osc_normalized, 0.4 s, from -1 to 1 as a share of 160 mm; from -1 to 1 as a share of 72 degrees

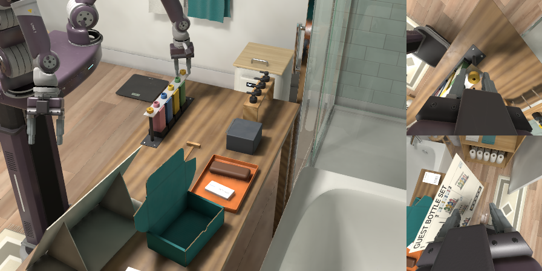R 313 -386 1188, 18 -51 -84, -92 -40 5, 69. L 357 453 973, 1 0 -100, 86 51 1, 39. Base. Camera 1219 -1355 2145, -31 73 -60, 92 39 0

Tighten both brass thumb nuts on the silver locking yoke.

[0.107, 0.309, -0.112, -0.038, 0.176, 0.379, -0.47, 0.003, -0.004, 0.003, 0.003, 0.002, 0.000, 0.17, 0.000, 0.000, 0.000]
